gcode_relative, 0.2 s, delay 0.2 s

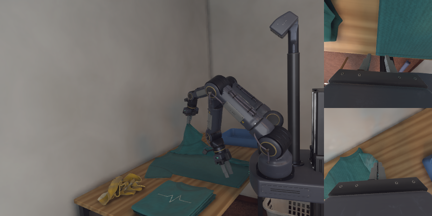R 643 -480 999, 30 -23 -93, -61 -79 0, 2. L 284 28 831, -33 8 -94, -24 -97 0, 40. Base. Camera 88 1336 1404, 38 -91 -15, -92 -38 -8

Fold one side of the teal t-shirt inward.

T1 G91 G1 X-1.2 Y-2.9 Z0.6 A0.0 B0.0 C-0.4 S0.0
